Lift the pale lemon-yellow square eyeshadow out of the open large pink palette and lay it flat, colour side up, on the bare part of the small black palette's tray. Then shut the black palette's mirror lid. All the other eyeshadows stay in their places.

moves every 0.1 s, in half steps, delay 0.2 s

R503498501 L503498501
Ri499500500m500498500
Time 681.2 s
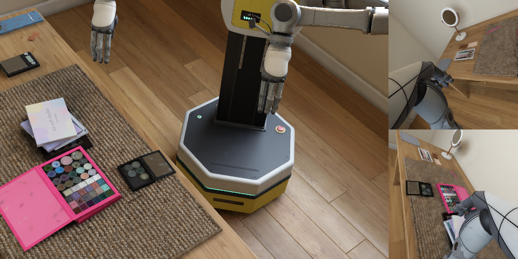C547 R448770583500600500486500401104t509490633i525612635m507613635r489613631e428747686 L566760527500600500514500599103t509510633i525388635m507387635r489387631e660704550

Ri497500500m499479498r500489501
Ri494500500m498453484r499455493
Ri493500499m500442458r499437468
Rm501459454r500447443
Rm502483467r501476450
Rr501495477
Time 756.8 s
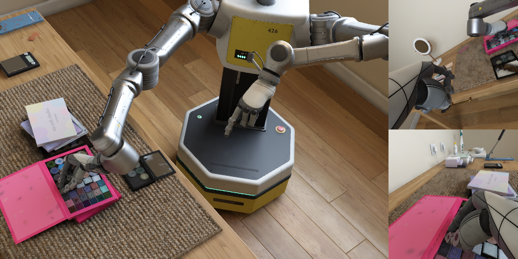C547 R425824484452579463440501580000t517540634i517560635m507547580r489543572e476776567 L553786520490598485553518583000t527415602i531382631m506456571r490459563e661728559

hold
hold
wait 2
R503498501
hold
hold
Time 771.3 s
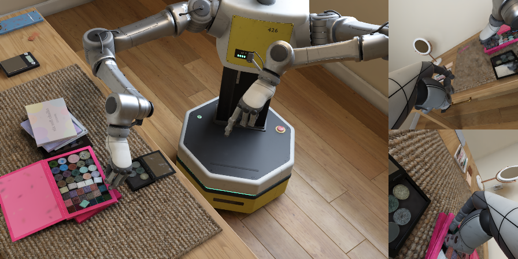C547 R458822489457588481546503411003t516537634i517564635m507547580r489543571e438786602 L553786520490598485553518583000t527415602i531382631m506456571r490459563e661728559

hold
hold
R503498501
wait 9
R501500502
hold
hold
R503496503
hold
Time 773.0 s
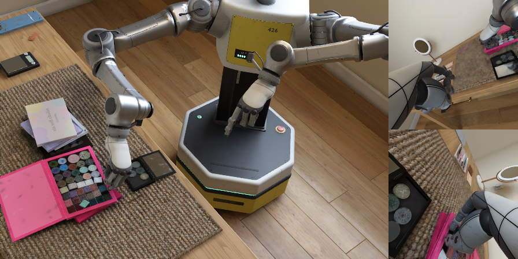C547 R458822489457588481546503411003t516537634i517564635m507547580r489543571e438786602 L553786520490598485553518583000t527415602i531382631m506456571r490459563e661728559

hold
hold
hold
R503498501
hold
hold
R501498502
hold
hold
hold
hold
hold
R503498501
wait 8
R501498502
hold
hold
hold
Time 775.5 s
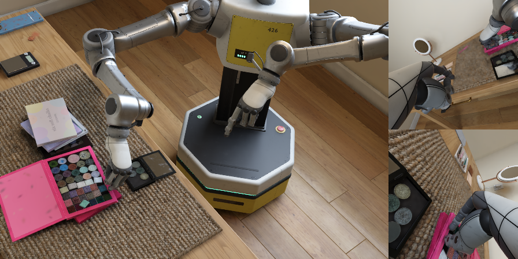C547 R458823489457588481546503411003t516537634i517564635m507547580r489543571e438786602 L553786520490598485553518583000t527415602i531382631m506456571r490459563e661728559

R503498503
hold
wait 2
Re502496495
R501498502497500499500
hold
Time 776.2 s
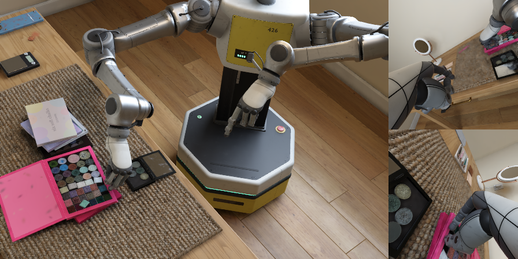C547 R458823489457588481546503411003t516537634i517564635m507547580r489543571e438786603 L553786520490598485553518583000t527415602i531382631m506456571r490459563e661728559

hold
hold
R503498501497500499500
hold
hold
R501498502497500499500
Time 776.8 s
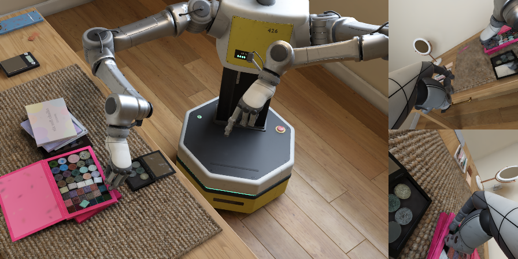C547 R458823489458588479546500411003t516537634i517564635m507547580r489543571e437786604 L553786520490598485553518583000t527415602i531382631m506456571r490459563e661728559

Ri500501501
R502498504
hold
hold
Ri500500499
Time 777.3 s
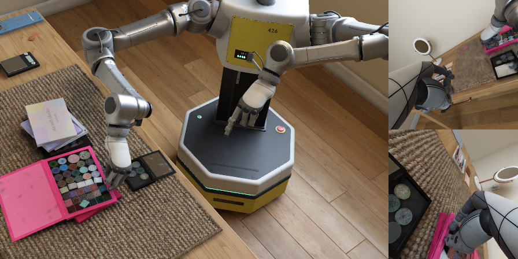C547 R458823489459588478546499411003t516537634i517565636m507547580r489543571e437786604 L553786520490598485553518583000t527415602i531382631m506456571r490459563e661728559

hold
R501498502497500499500
R501498502495500498500
R501498502494500496500
R501498502495500498500
hold
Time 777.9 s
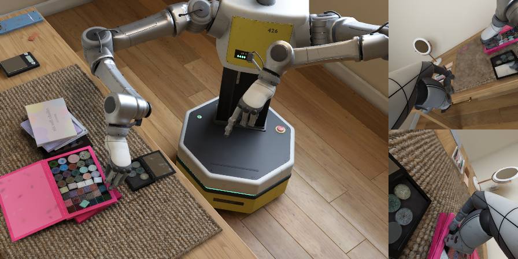C547 R458823489460588475546496411003t516537634i517564635m507547580r489543571e436787606 L553786520490598485553518583000t527415602i531382631m506456571r490459563e661728559

R501498502497500499500
Rt500500501
hold
hold
R501498502t500499500
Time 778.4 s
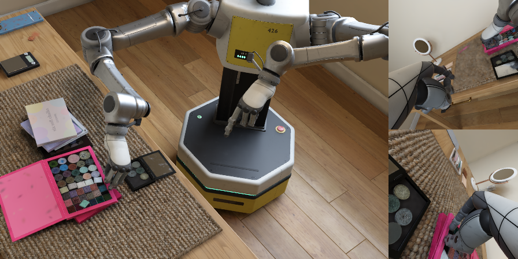C547 R458822489461588474546494411003t516537635i517564635m507547580r489543571e436787607 L553786520490598485553518583000t527415602i531382631m506456571r490459563e661728559

R501494502503500501500
R499492498509498505500
R498492494514498507500
R492492492515500509500
R488494492515500509500
R491500495511500506500
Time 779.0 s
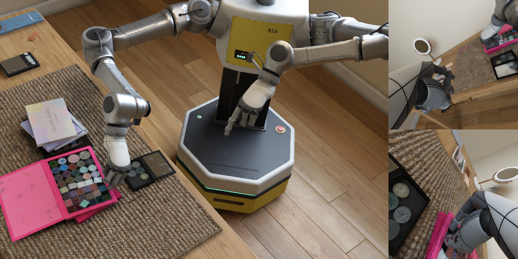C547 R456822488458588480546502411004t516536635i517564635m507547580r489543571e438785602 L553786520490598485553518583000t527415602i531382631m506456571r490459563e661728559

R495504498506500504500
R500504500503500503500
R501502502
hold
R502500504
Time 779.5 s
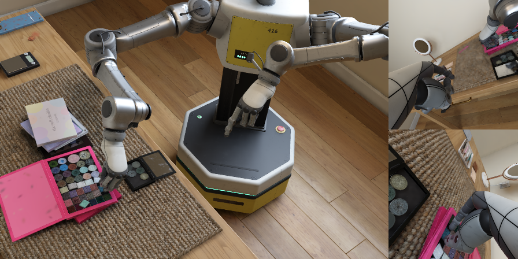C547 R454823487454588487546511412004t516536635i517564635m507547580r489543571e440784599 L553786520490598485553518583000t527415602i531382631m506456571r490459563e661728559

R502500504
hold
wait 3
R502496504
R500496504
hold
